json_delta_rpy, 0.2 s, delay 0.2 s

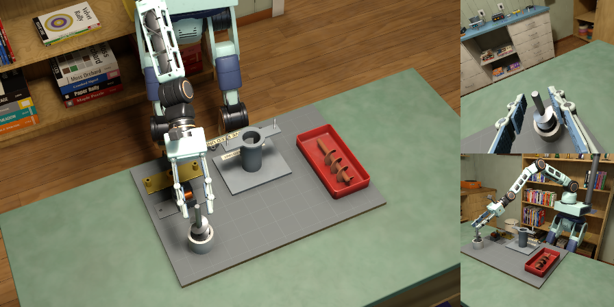R 868 -80 163, 86 2 -51, 2 -100 -1, 45. Base. Camera 1741 -119 1388, -64 9 -77, 18 98 -3

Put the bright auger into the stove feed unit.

{"arm": {"grip": 0.00}}
